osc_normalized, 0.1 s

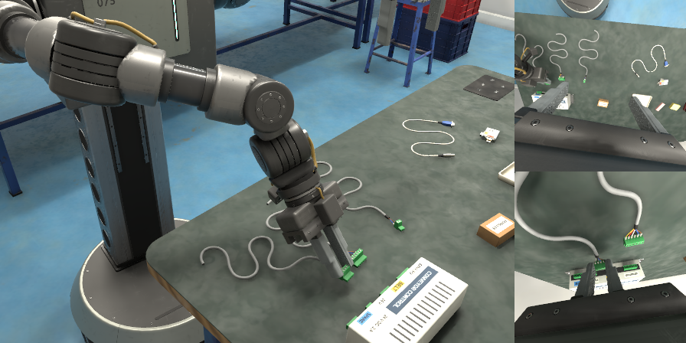R 702 46 45, 60 15 -79, -24 97 0, 19. L 560 296 330, 0 0 -100, 0 100 0, 110. Camera 1061 -373 611, -66 47 -58, 58 82 1

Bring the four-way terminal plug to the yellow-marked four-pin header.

[0.024, 0.043, -0.021, -0.003, -0.004, -0.028, 1.00, 0.000, 0.000, 0.000, 0.000, 0.000, 0.000, -1.00]
